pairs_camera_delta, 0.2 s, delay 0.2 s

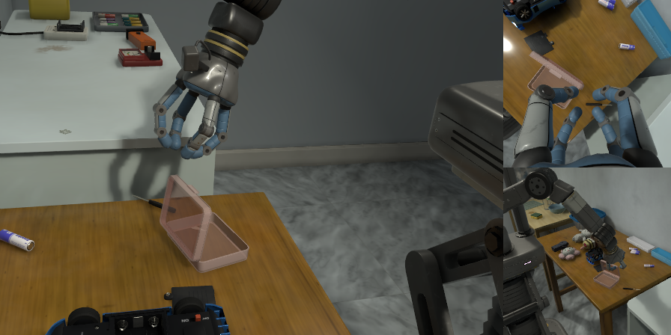R -95 -28 725, -42 91 6, -44 -26 86, 31, tips 0 -25 121, 20 0 119, 0 20 119, -20 0 119. Camera 420, 8 -90 -44

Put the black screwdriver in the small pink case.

position x=-21 y=+10 z=+27 rotation rx=-10.4 ry=+23.7 rz=+13.5 grip=+18 thumb thumb_x=+0 thumb_y=-6 thumb_z=+2 index index_x=+12 index_y=+0 index_z=+4 middle middle_x=+0 middle_y=+12 middle_z=+4 ring ring_x=-12 ring_y=+0 ring_z=+4
